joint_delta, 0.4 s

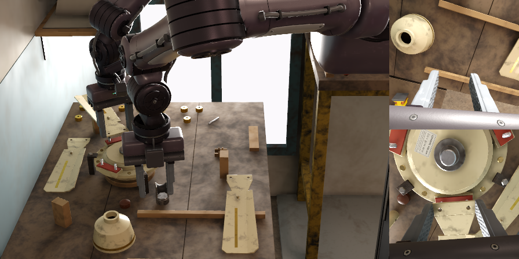R joints 91 16 -128 65 -55 16 -157, 576 -153 89, 0 0 -100, 86 51 0, 57. L joints 101 36 -126 106 -60 1 -101, 441 167 142, 0 0 -100, -98 -19 0, 42. Torso joints 833. Base. Camera 286 1169 861, 7 -86 -50, -100 -6 -3

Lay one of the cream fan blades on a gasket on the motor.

R488492497486507498499489 B500500500
